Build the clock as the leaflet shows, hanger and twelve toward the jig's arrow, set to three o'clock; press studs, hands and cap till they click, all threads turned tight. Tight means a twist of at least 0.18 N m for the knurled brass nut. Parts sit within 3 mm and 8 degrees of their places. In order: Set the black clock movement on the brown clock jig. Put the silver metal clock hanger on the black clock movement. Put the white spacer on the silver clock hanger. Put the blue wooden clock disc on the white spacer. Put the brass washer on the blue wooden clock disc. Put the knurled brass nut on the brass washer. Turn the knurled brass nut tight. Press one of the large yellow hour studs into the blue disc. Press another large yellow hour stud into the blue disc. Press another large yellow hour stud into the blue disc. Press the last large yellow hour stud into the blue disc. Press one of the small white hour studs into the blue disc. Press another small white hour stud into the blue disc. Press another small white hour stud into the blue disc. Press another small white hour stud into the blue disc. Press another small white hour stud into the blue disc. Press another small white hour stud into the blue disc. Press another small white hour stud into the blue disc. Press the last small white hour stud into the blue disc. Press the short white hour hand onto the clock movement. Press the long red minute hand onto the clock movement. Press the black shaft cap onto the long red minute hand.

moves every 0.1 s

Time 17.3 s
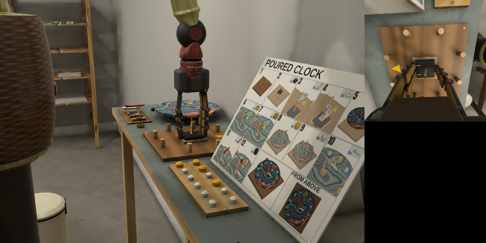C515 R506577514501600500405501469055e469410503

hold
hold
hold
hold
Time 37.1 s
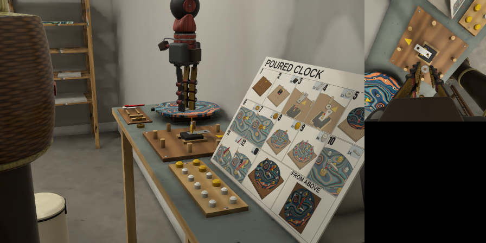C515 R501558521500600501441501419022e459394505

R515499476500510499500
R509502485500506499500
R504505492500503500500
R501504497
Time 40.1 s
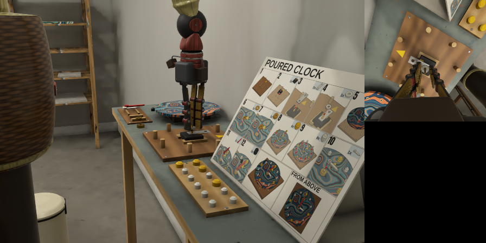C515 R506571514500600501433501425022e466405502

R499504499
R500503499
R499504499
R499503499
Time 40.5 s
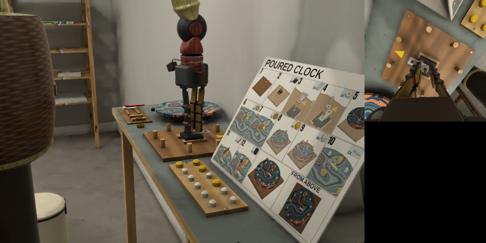C515 R506573514500600501433501425022e467407502

hold
R499498499
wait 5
R499499499500500500511
hold
hold
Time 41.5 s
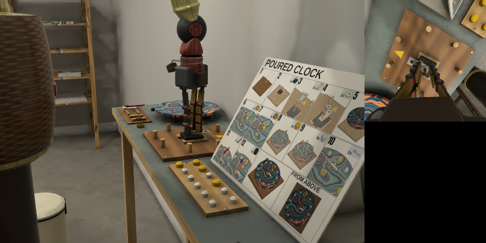C515 R506574514500600501433501425022e467408502

hold
hold
hold
hold
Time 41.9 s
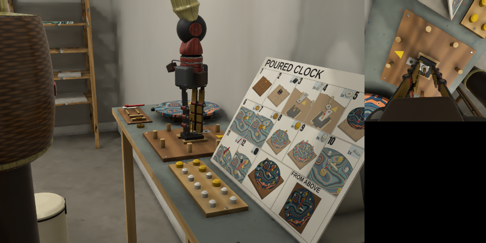C515 R506574514500600501433501426033e467408502

hold
R500498500
R500491499
R499481499
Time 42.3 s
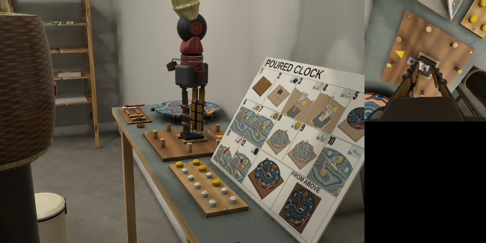C515 R506572514500600500433501425033e466407502

R498469500
R496461503500500499491
R487463514501500497500
R477472526502501494500
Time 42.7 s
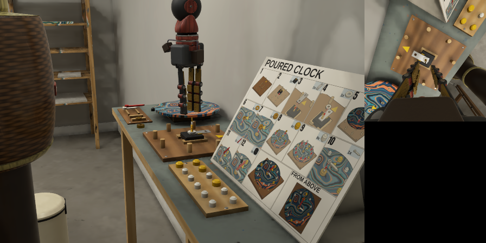C515 R502558518504600502433504426033e460394502

R475486530503502491500
R481495529505502489500
R485500525506501489500
R488499520506501491500
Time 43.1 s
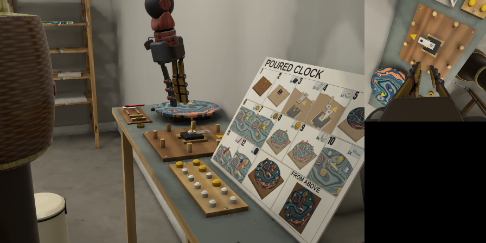C515 R495556530519598508433519428024e451389509

R489499515505501493500
R490499514504501493500
R489501514504500494500
R490500515505500494500
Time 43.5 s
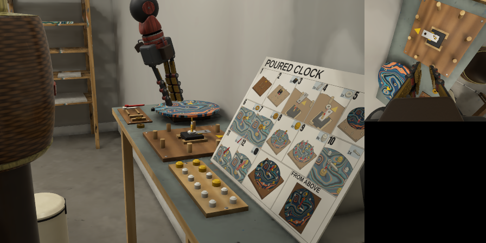C515 R491556535527595513434528430024e447390513

R491500514505500494500
R491500513505501494500
R490501514506500495500
R491501513506500495500
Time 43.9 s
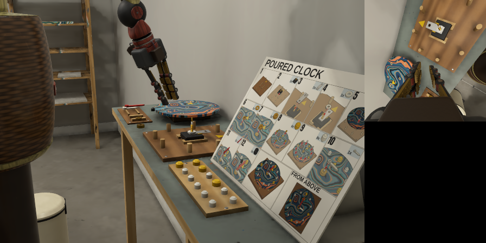C515 R487557542535592519437538433024e444391517

R492501511506500495500
R490501514507501494500
R485502524510500491500
R480504531513500489500
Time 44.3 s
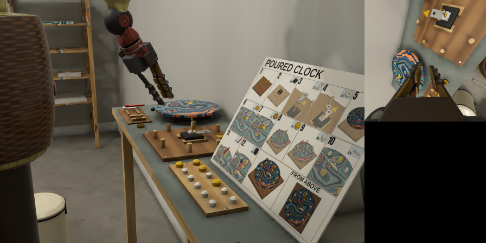C515 R482559551545584531442553439024e442396521

R478506532515500489500
R480506528515500491500
R484505523513499493500
R489503518510499495500
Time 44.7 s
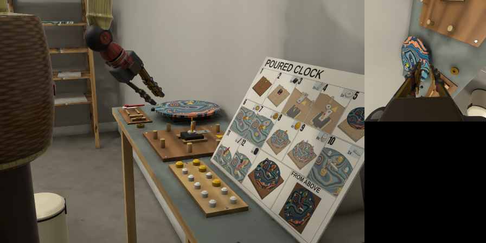C515 R474561563554571545449570450024e437407530

R491502512508499497500
R494500508506499497500
R496500502
R498499500
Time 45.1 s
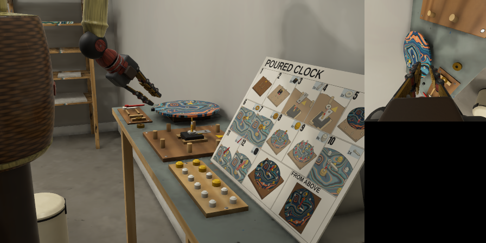C515 R472562566555567550451575455024e436412533

hold
hold
Re472501472
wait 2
R500501499502500498500
R500504500504501495500
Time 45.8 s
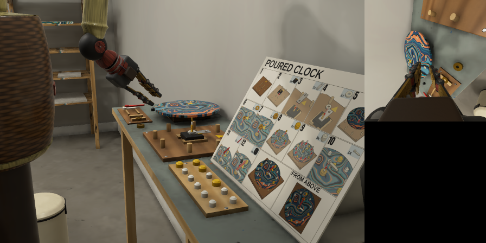C515 R472563566557565551453576456024e436413533

R500508499507502493500
R500510499508502491500
R500512499510502488500
R500514499511502486500
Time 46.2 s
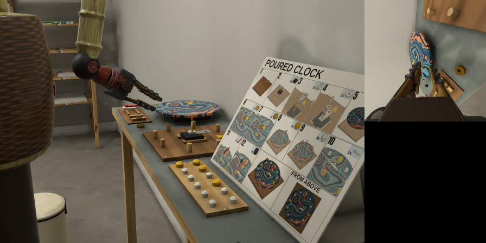C515 R473568566566549556463587467024e436428535

R499515498512503486500
R500514500512503486500
R504513503510502488500
R509512506508502490500
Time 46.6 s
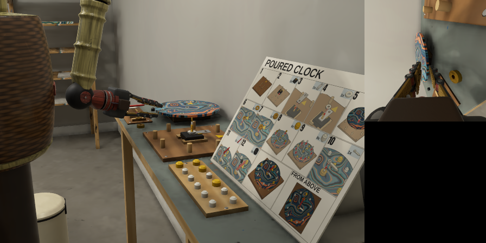C515 R474574568575528560479596482024e433450537

R515508510
R517506512
R515503511
R510502507500500500500
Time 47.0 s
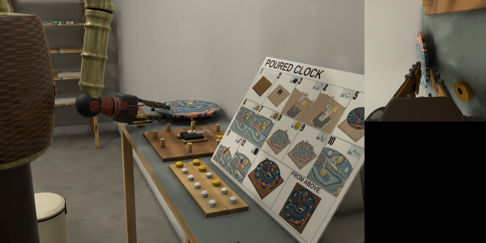C515 R481577573576524560481597485024e434457538

R505500503
hold
hold
R499498499500500500476
hold
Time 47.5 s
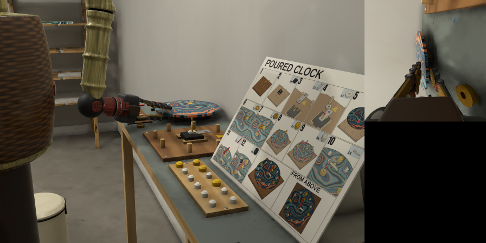C515 R482578573577524560482597485024e435457538

hold
hold
hold
hold
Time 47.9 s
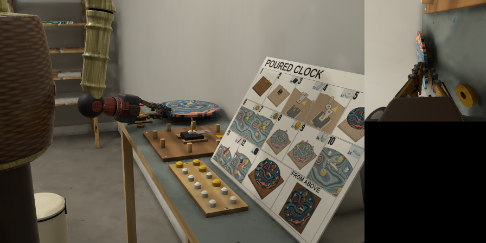C515 R482578573577524560482597485013e435458538

hold
R499499498
R499499498
R498493497500500499500
